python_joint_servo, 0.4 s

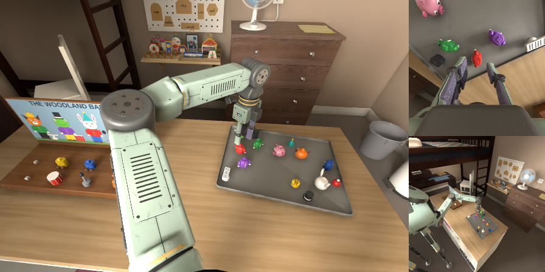R joints -36 104 92 88 76 88 -102, 781 -85 872, 0 0 -100, -77 63 0, 42. Torso joints 618. Base. Head 5 42. Camera 239 7 1354, 74 6 -67, 9 -100 0
arm.servo_j([-0.625, 1.810, 1.610, 1.534, 1.330, 1.538, -1.786])
arm.gripper.move(0.042)
torso.move(0.618)
base.move(0.000, 0.000, 0.000)
head.move(0.086, 0.733)

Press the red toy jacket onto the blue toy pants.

arm.servo_j([-0.624, 1.760, 1.662, 1.550, 1.379, 1.483, -1.785])
head.move(0.087, 0.733)
